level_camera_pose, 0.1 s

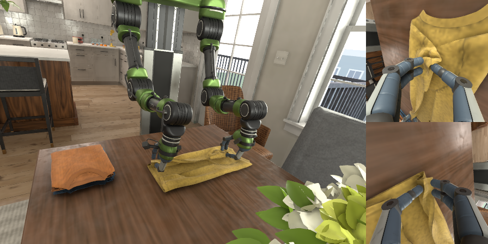R -49 429 598, -31 82 49, -18 -56 81, 16, tips 0 -17 145, 12 16 146, -12 16 146. L 248 423 711, -31 82 49, 43 58 -69, 15, tips 0 16 145, 12 -15 146, -12 -15 146. Base. Camera 465, 5 39 92, 99 -12 0
R488607399469582549482444581016t500500500i500500500m500500500 L562606428469582549543558431015t500500500i500500500m500500500 B500500500

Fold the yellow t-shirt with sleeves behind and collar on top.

R487607400470582549482444581028t500494500i500506500m500506500 L561605428469582549543558431028t500506500i500493500m500493501
